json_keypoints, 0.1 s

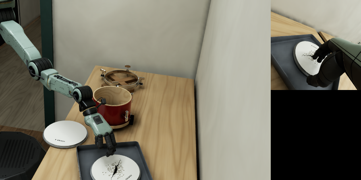R 645 -683 862, 11 -17 -98, 52 -83 21, 55, tips 20 17 149, 31 92 150, 9 92 150, -14 49 79. Base. Camera 579 -1891 1848, 12 86 -49, 99 -9 9
{"arm": {"points": [631.5, -662.3, 979.4, 625.3, -651.9, 854.2, 664.5, -714.5, 869.8], "thumb": [19.7, 17.3, 148.9], "index": [30.8, 91.9, 149.9], "middle": [8.6, 91.8, 149.7], "ring": [-13.6, 48.7, 79.2]}, "base": [0.0, 0.0, 0.000]}

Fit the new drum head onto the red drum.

{"arm": {"points": [631.8, -662.8, 979.5, 626.6, -653.9, 854.6, 664.1, -713.9, 869.7], "thumb": [19.6, 20.0, 148.4], "index": [30.9, 91.3, 149.8], "middle": [8.4, 91.0, 149.8], "ring": [-13.6, 48.7, 79.3]}, "base": [-0.1, 0.0, 0.000]}
